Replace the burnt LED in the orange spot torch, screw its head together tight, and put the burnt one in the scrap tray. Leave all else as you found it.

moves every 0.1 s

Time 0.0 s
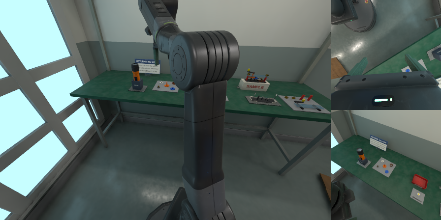C537 R502550400500600500425500566110e517518313

R501499499
B502502501
B507506505
R500500500 B514513510
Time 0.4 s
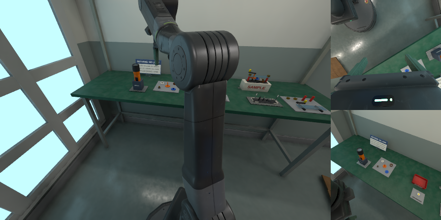C537 R501550401500600500424500565110e517518313

B521519514
B527525518
B532530523
B537535526
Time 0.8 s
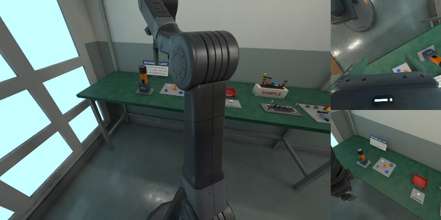C537 R501550402500600500423500564110e520518313

B542539529
B545542531
B547544533
B548546534
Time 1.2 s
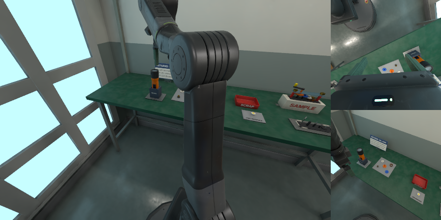C537 R500549403500600500423500564110e518517312

B549547535
B549547534
B547545533
B545543532
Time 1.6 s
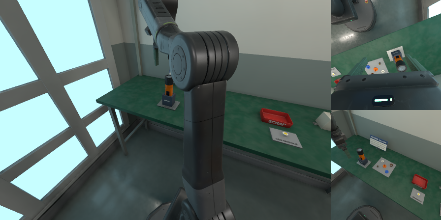C537 R501547401500600500423500564110e520515311

B542539530
B538535527
B533531523
B528526519
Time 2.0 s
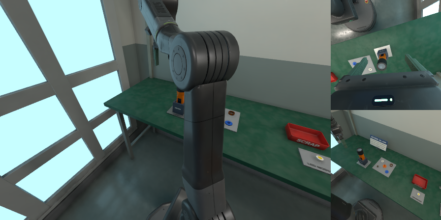C537 R498550401500600500423500564110e516518311

B522521515
B516515511
B509508506
hold
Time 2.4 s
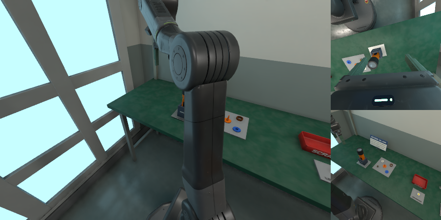C537 R501550399500600500424500565110e517518311

hold
hold
hold
R509501501500508500472
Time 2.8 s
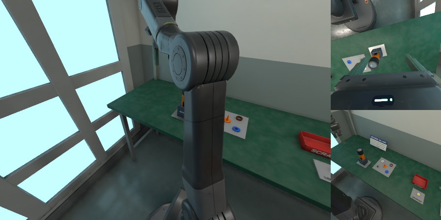C537 R501550399500600500425500566110e517518312

R520503501500516500500
R533506503500519500500
R541510504500519500500
R545514505501519500500
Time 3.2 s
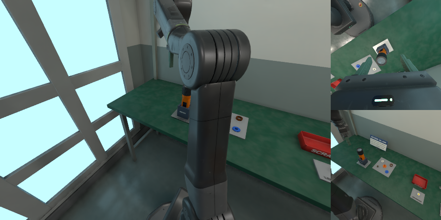C537 R516554401500600500447500585082e521517312

R544519505501519500500
R536525504500518500500
R526529503500518500500
R513526501500519499500
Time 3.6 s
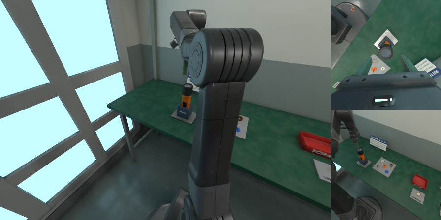C537 R530565403499600500474500596082e525517311

R504520499500519499500
R500512498500518500500
R500506499500517500500
R500502499500511500500
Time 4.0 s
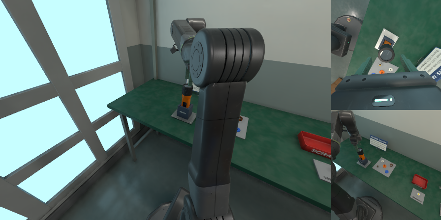C537 R530570403500600499500501600082e526516311

R500500499
hold
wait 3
R501498498
hold
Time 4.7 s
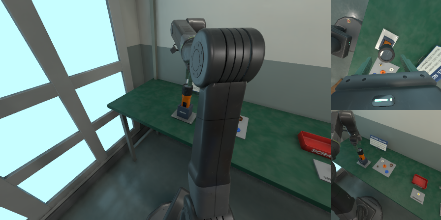C537 R530570403500600499501501600082e526516311

hold
hold
R500505499501506500500
R500510499501512500500
R500516499500514500500
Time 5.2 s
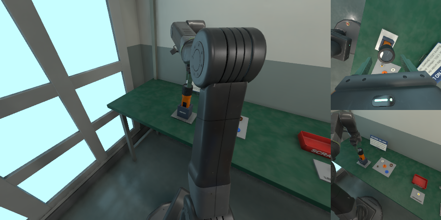C537 R530572403500600500510500600082e526516310

R500520499500514500500
R501521499500514500500
R501519499500514500500
R500514499500514500500
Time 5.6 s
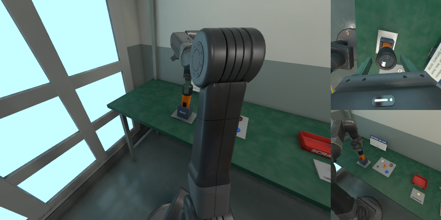C537 R530581403500600500531500595082e526516311

R500509499500513500500
R501504499500508500500
hold
R500499499
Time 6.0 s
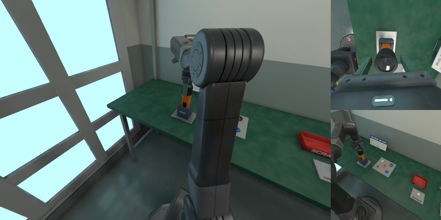C537 R530584403500600500543500590082e526517311

R500499499500500500463
hold
hold
hold
hold
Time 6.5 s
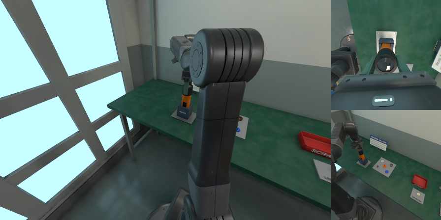C537 R530584403500600500543500590056e526517311

hold
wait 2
R500499499501490500500
R500499499501478500500
R500499498500464500500
